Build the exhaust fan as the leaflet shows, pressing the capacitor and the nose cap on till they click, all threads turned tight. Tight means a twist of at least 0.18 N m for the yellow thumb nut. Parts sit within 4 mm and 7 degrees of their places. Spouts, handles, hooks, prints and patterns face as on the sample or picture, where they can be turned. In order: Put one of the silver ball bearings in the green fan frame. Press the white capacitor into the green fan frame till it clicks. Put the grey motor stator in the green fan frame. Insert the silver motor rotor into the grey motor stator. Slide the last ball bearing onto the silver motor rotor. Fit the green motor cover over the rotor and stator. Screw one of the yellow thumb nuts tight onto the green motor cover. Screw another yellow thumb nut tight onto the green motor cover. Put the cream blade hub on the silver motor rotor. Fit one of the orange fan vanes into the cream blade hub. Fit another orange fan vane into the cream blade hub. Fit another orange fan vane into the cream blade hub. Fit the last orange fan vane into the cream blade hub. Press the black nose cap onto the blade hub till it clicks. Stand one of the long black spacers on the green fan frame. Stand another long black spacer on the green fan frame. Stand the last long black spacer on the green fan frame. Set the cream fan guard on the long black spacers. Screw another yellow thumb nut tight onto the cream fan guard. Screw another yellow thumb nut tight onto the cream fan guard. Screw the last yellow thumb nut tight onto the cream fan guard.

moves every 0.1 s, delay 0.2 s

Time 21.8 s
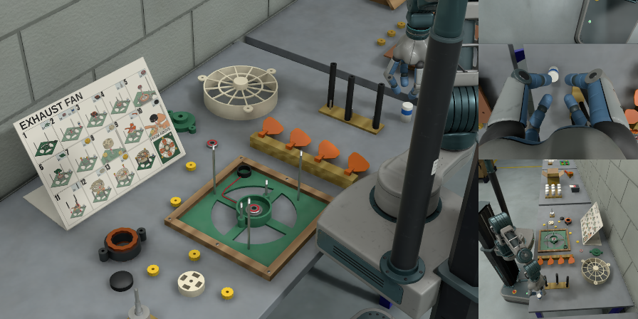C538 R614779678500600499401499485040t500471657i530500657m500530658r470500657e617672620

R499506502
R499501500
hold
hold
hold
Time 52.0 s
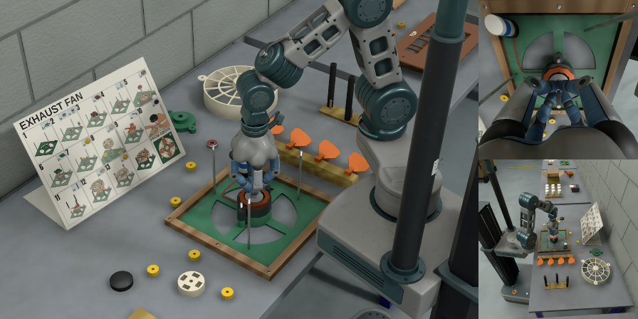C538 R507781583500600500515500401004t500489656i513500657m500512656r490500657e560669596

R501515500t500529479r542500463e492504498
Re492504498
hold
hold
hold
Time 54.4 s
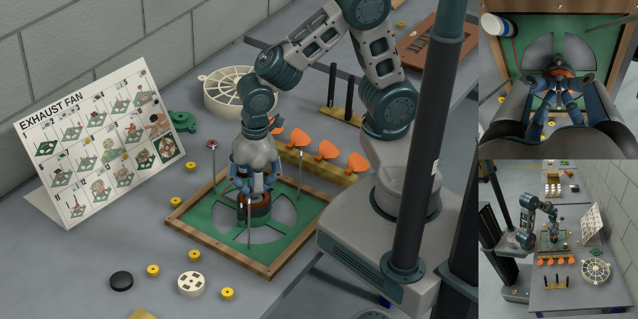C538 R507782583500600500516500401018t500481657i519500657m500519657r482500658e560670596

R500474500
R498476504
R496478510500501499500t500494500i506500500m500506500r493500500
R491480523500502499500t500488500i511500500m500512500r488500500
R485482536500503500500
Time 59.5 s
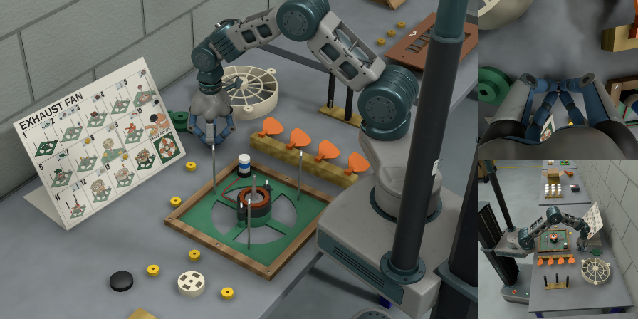C538 R480799651500600500496500400012t500485655i516500655m500516654r485500655e534693625

R510468473500497500500
R514466463500497500500
R517468457500497500500
R519470455500496499500
R519471454499496499500
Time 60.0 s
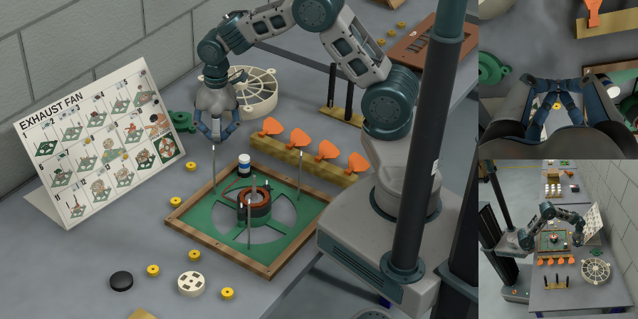C538 R486784636499600501500501400012t500485655i516500655m500516654r485500655e544680615

R518471454499496499500
R518471454499496499500
R518472453499496499500
R518476453499497499500
R519480452500496500500
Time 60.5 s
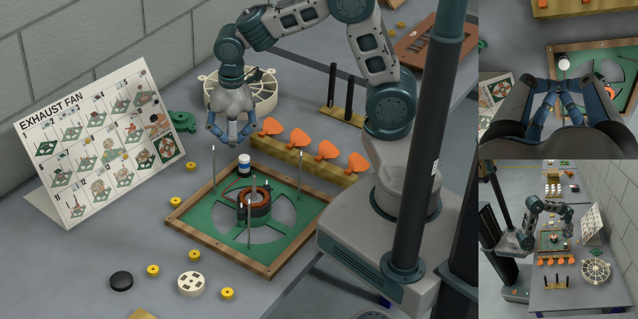C538 R495770614500600500506500400012t500485655i516500655m500516654r485500655e557672606

R520485450500496500500
R520490449499496499500
R516498458499496499500
R511503470
R506503484
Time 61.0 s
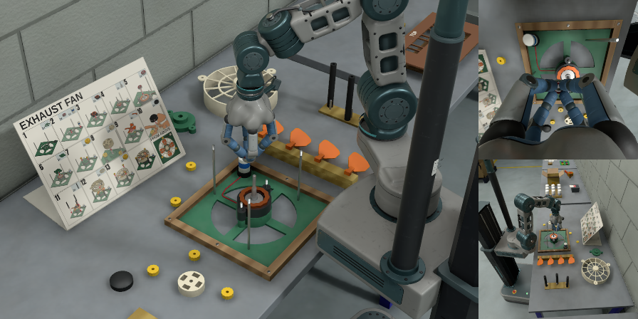C538 R506762587499600501514501401012t500485655i516500655m500516654r485500655e571666599

hold
hold
hold
hold
R500502500
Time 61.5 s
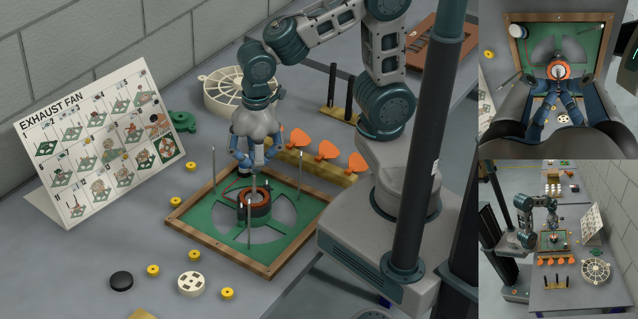C538 R507763583500600500515500401012t500485655i516500655m500516654r485500655e571666599

R499505499
R499508499
R500510500
R500510501
R500508500
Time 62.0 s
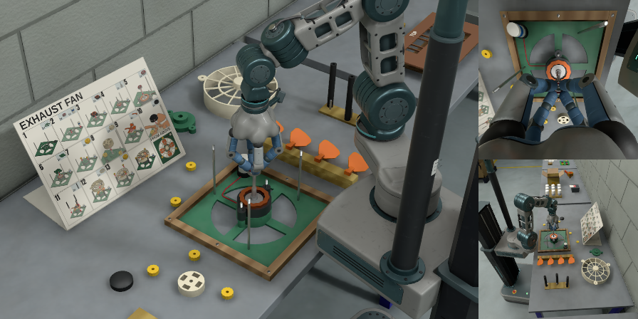C538 R507765583500600500515500401012t500485655i516500655m500516654r485500655e569666598

R500505500
hold
hold
hold
R500511500t500516490i473500482m500475483r527500482
R500521500t500523484i464500472m500465473r536500472
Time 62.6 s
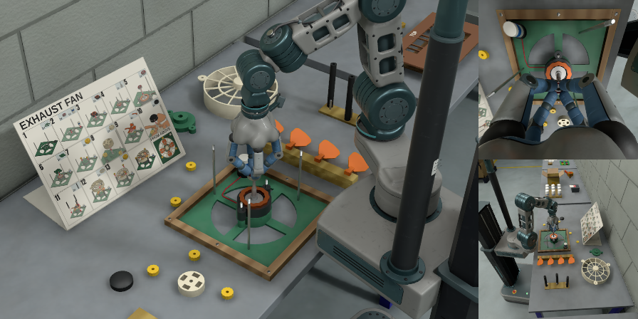C538 R507768583500600500515500401012t500485655i516500655m500516654r485500655e568667598

R500526500t500524484i463500471m500465472r537500471e487506497
R501524500m500464472e488507497
R501519500t500524483i463500470e490505498
R500514500r537500470
R500512500
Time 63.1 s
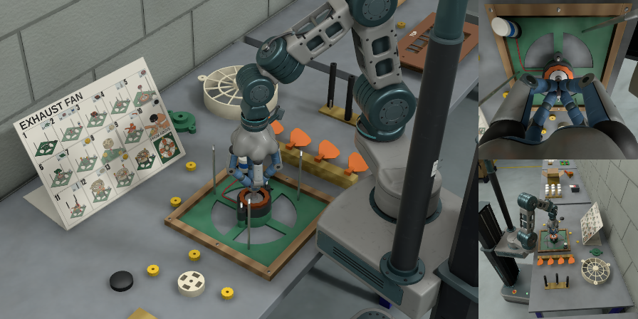C538 R507779583500600500515500401012t500485655i515500655m500516654r485500655e562669597

R500515500
R500519500
R500519500
R501515500
hold
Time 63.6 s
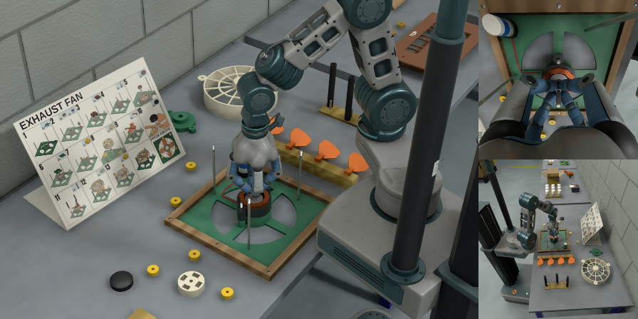C538 R507783583499600500514500401012t500485655i515500655m500516654r485500655e559670596

R501512500500499499500
hold
hold
R500506500
R500501500t500523484i464500471m500465472r536500471
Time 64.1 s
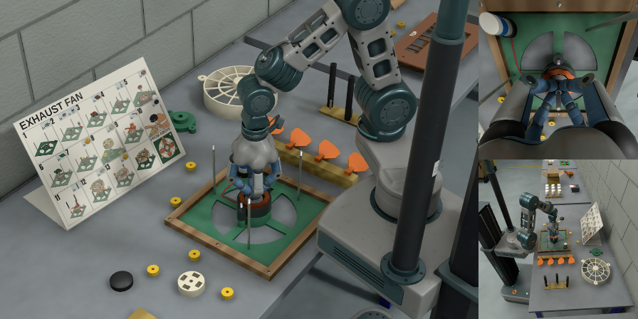C538 R507783583499600500515500401012t500485654i515500655m500516654r485500655e559670596

R500500500t500515490i473500481m500474482r527500481
Rt500499499i495500496m500495496r505500496
Rt500487502i511500502m500511502r488500502
R500500500t500485504i515500503m500514503r485500503
Ri517500504m500515504r484500504
Ri510500502m500507502r492500502
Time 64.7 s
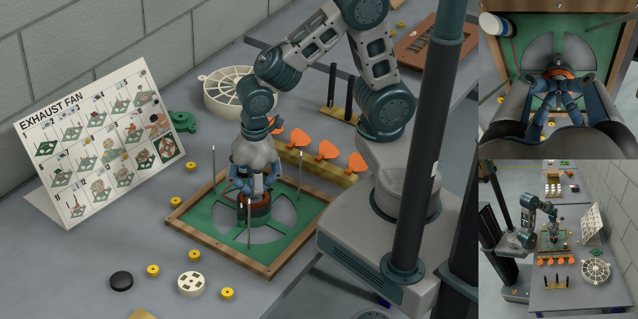C538 R507783583500600500515500401015t500483654i516500654m500516654r484500654e559670596

R500498501t500499500i502500501r498500501
R501489501
R500480500i498500500r501500500
R500475500
R500473500
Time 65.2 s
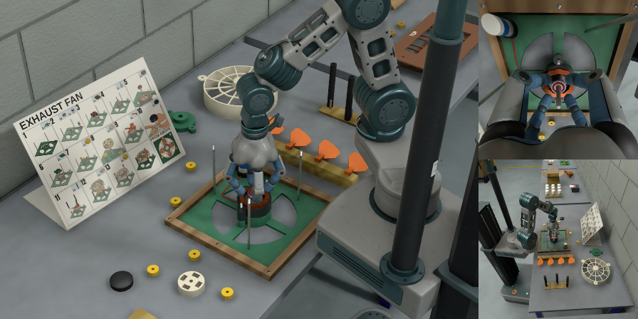C538 R507781583500600500515500401040t500471658i530500658m500529657r470500658e561669596

R499473501500501500500
R498475505500504500500t500494500i506500500m500506500r494500500
R494481520500514500500
R491489536500524499500
R488497548500532499500
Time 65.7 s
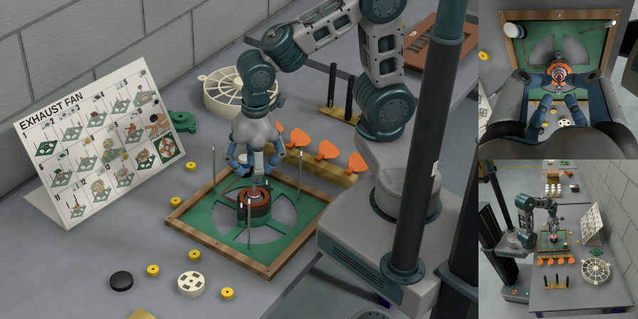C538 R507767584499600500513500401042t500469658i530500658m500530657r470500658e569667599

R486503553500535500500
R486508554500536500500
R487510554501537500500e483508516
R486512553501536500500
R487515553501536501500
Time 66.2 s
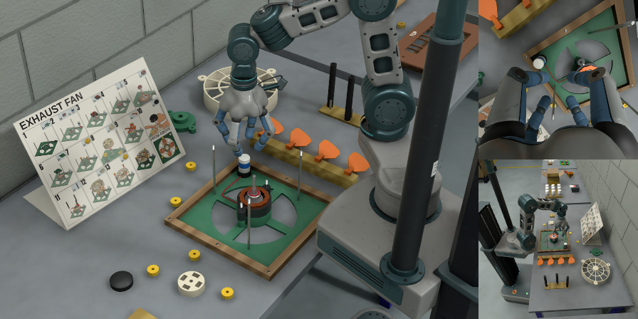C538 R501766608500600499458500409052t500465658i535500658m500535657r465500658e565669603

R486518552501535501500
R486520550501534501500
R489522544500530501500
R490523537500525500500
R487513528501515500500
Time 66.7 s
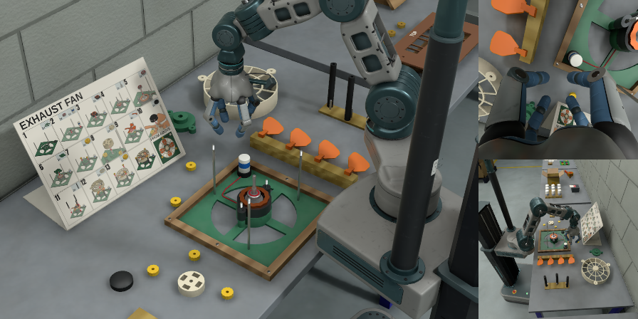C538 R493775638500600500409500459052t500465658i535500658m500535657r465500658e551677616

R482502521
R472498525
R463501533
R459507537
R460511537
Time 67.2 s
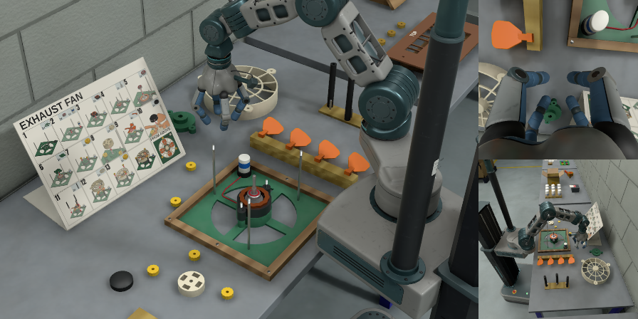C538 R485779652500600500403500477052t500465658i535500658m500535657r465500658e542683622

R460515536
R461519535
R469521527501500501500
R479520519
R489512510
